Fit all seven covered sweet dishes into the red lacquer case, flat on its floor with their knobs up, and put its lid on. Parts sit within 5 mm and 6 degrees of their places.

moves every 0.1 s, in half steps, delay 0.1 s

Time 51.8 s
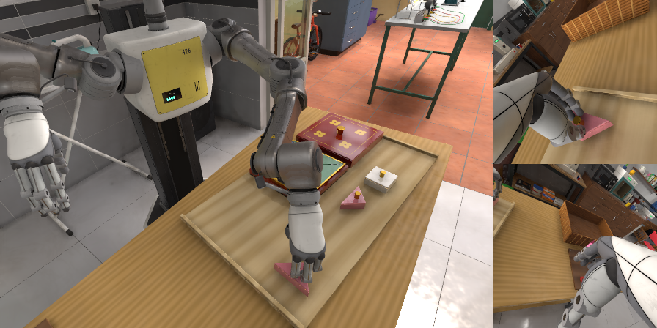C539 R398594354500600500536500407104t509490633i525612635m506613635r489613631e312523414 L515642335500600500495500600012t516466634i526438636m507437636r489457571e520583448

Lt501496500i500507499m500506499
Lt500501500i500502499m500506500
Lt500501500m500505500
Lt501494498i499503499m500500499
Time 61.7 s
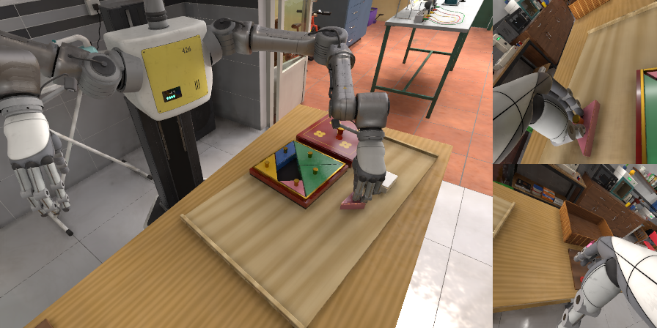C539 R398594354500600500536500407104t509490633i525612635m506613635r489613631e312522414 L564642388500600500509500600010t516464634i526438636m507439636r489456571e561577500

Lt501496501i500506500m500506500
Lt500499499i499502499m500501499
Lt500494498i499502498m499502498r500500499
Lt501492497i499502498r500500497
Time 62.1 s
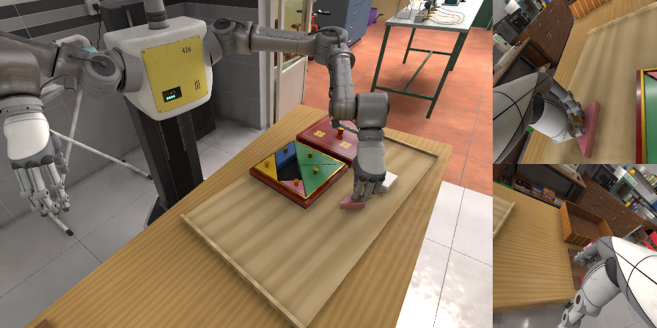C539 R398594354500600500536500407104t509490633i525612635m506613635r489613631e312522414 L564642388500600500509500600007t516464634i526440635m507441635r489456571e561576500

Lt501492498i499503499m500503499
Lt500493498i499504499r500500497
L500494503t500494499i499505499r500500497
L498480504t500494499r500500497
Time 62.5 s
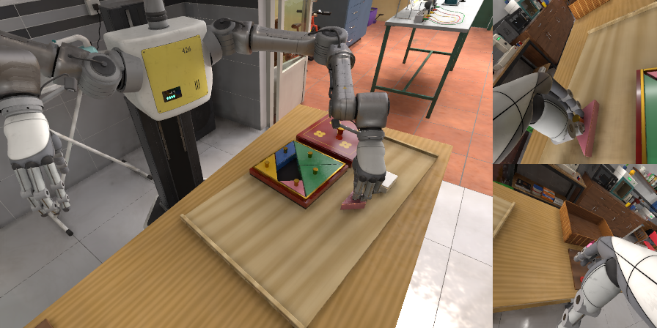C539 R398594354500600500536500407104t509490633i525612635m506613635r489613631e312522414 L564642388500600500509500600005t516462634i526440636m507442635r489456566e561576500

L497462505
Re503504495 L485442517t500494498r500499497e504462512
L471430531
L453438550500502500500
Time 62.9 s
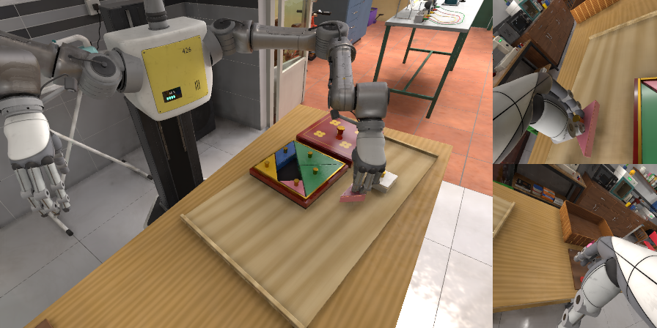C539 R398594354500600500536500407104t509490633i525612635m506613635r489613631e312522414 L560630392500600499509501600005t516462634i526440636m507442635r489455563e563570504

L438458566t500493498r500499498
L428480577t500493498r500499499
L423494580t500493498
L422500582t500493498e507492561
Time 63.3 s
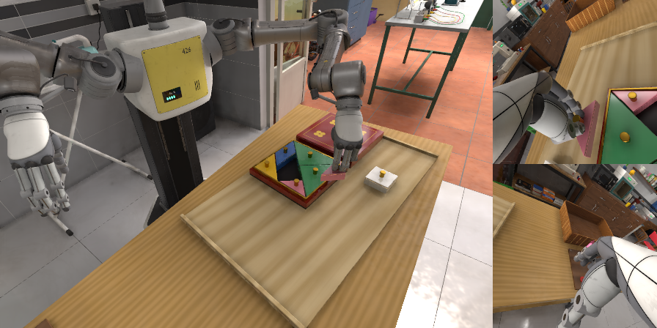C539 R398594354500600500536500407104t509490633i525612635m506613635r489613631e312523414 L547626406501600499510501600005t516462634i526440636m507442635r489454562e565566518

L422500579500502503500t500493498
L423502577t500493498
L428504574t500493498
L438510564501502502500t500493498
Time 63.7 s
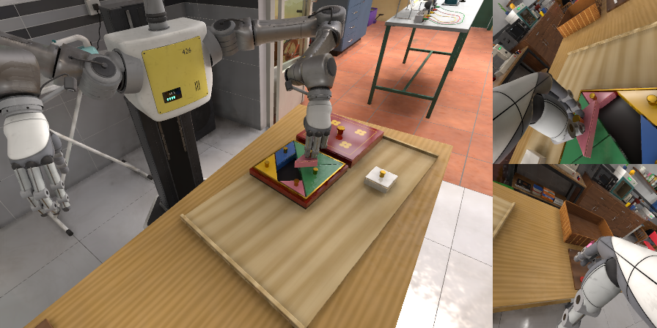C539 R398594354500600500536500407104t509490633i525612635m506613635r489613631e312523414 L532627421500600498510502599005t516462634i526440636m507442635r489454562e566566530

L449518552t500493498
L464524535t500493498
L479524522t500493498
L490514510t500493498
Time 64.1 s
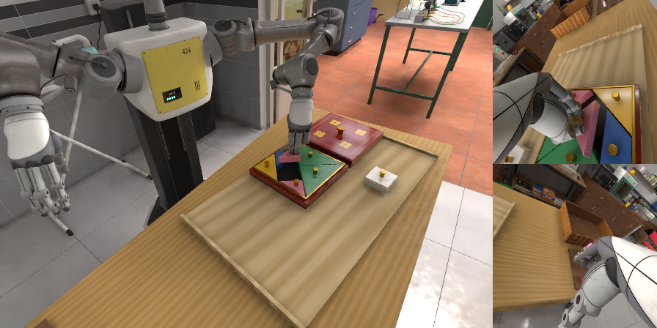C539 R398594354500600500536500407104t509490633i525612635m506613635r489613631e312523414 L524632429500600499511501599005t516462634i526440636m507442635r489454562e566570534

L497504505t500493498
Lt500493498
Lt500493498
L501498502t499493498
L503500500t499493498
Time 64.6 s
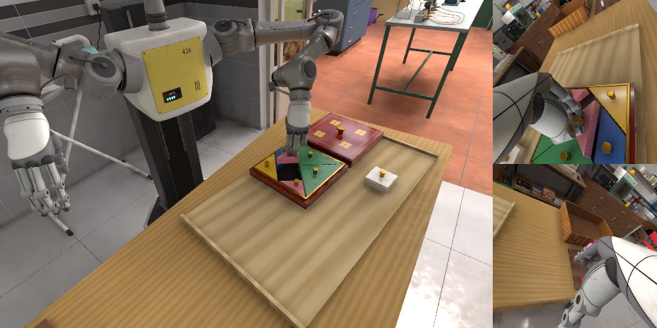C539 R398594354500600500536500407104t509490633i525612635m506613635r489613631e312523414 L524632429500600499511501599005t516462634i526440636m507442635r489454562e566570534

L502504499498500501500t499493498
L500510500t499493498
L500514503t499493498
L498520504t499493498
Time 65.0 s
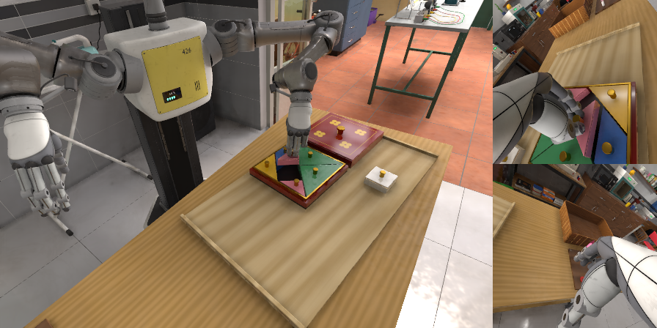C539 R398594354500600500536500407104t509490633i525612635m506613635r489613631e312523414 L524634429499600499511501599005t516462634i526440636m507442635r489454562e566572534

L498524504t499493498
L498526504t499493498e500514497
L498522504t499493498
L498514504t499493498m500502499
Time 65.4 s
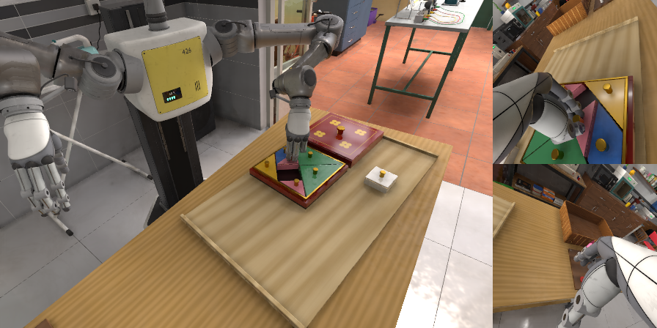C539 R398594354500600500536500407104t509490633i525612635m506613635r489613631e312523414 L524640429499600499511502599005t516462634i526440636m507442635r489454562e566575534

L500508503t499493498
L500504503t499493498
Lt499493498
Lt499494498
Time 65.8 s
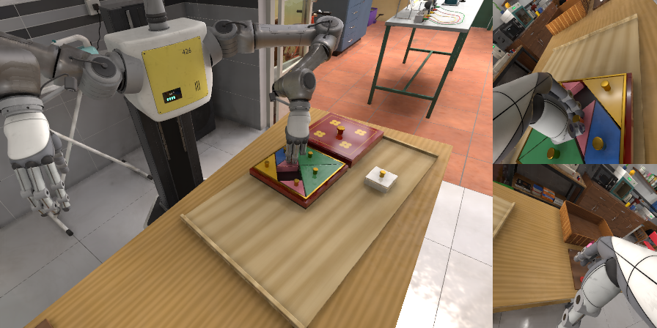C539 R398594354500600500536500407104t509490633i525612635m506613635r489613631e312523414 L524641429499600498511502599005t516462634i526440636m507442635r489454562e566576534

Lt499494498
Lt499495499i499503499m500501500
L500500503t500498500i500501500
L500502503t500501500i500499500m500499500
hold
Lt500501500i500499500m500499500
Lt500502500i500498500m500499500
Lt499504500i500496500m500496500
Lt499508500i500489500m500490500r500501503
Lt498513500i500486499m500484499r500501505
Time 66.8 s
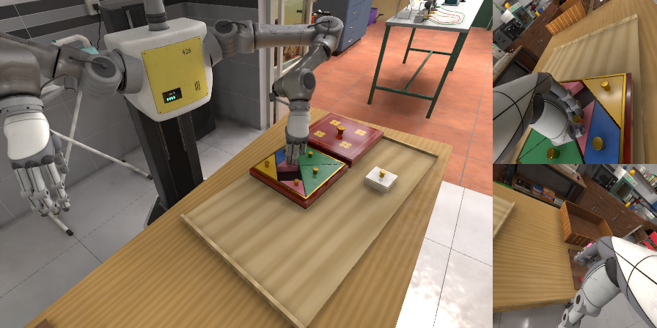C539 R398594354500600500536500407104t509490633i525612635m506613635r489613631e312523414 L524641429499600498511502599017t516467634i526433635m507434635r489455564e566576534

Lt498515500i500485499m500488500r500502507
L501496502t498513500i500492500m500494500r500501506
L501492502t498510500i500499500
L500480503t500502500i500503500m500501500r500500502
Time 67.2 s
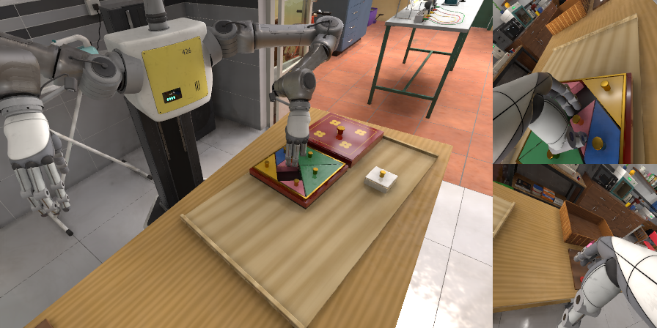C539 R398594354500600500536500407104t509490633i525612635m506613635r489613631e312523414 L524640429499600499511502599041t513481634i526422635m507425635r489456570e566576534

L501470502t501495500i500503500
L520462497500504500500t501492501
L544462488500508500500t501493501i500501501
L572472479500512500500
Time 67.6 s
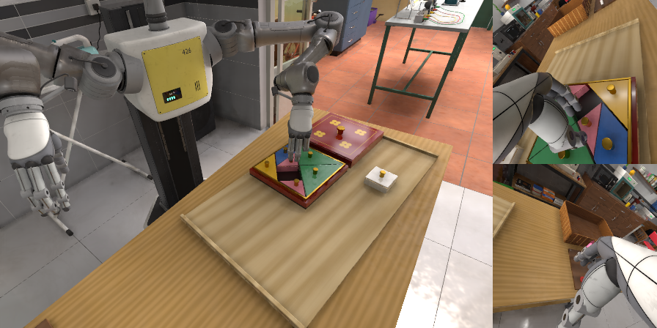C539 R398594354500600500536500407104t509490633i525612635m506613635r489613631e312523414 L530633428499600499515501599032t515474634i526425635m507426635r489456571e566570535

L594486475500516500500
L606496470500518500500
L608498469502518499500
L608496469502520499500
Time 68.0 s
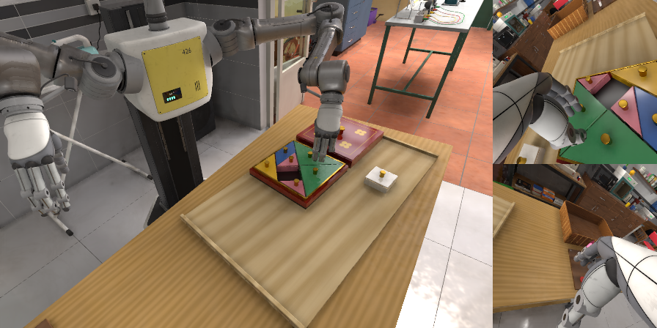C539 R398594354500600500536500407104t509490633i525612635m506613635r489613631e312523414 L549633422499600500526501597031t515473634i526426636m507426635r489456571e566564532

L606496470500520497500
L605496472499518498500
L605498472500518497500
L603500470500518497500e495530422
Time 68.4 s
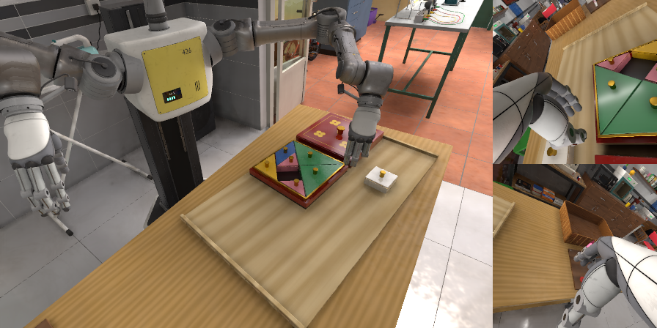C539 R398594354500600500536500407104t509490633i525612635m506613635r489613631e312523414 L572632415499600500539501592031t515473634i526426636m507426635r489456571e566568522

L597504472500518497500e491526413
L577510478500514497500
L553518487500510497500
L528514493
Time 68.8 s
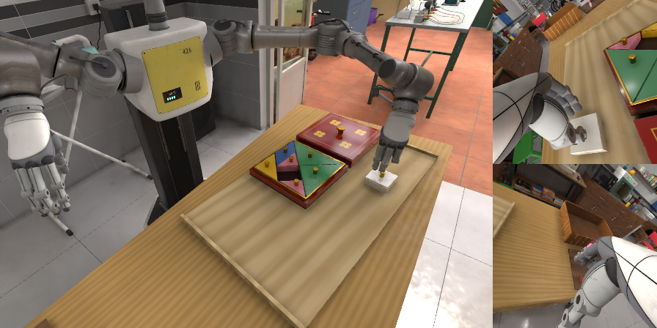C539 R398594354500600500536500407104t509490633i525612635m506613635r489613631e312523414 L589635410499600500549501587031t515473634i526426636m507426635r489456571e563574507

L510504500
hold
hold
L498510501t500498500i500503500m500501501
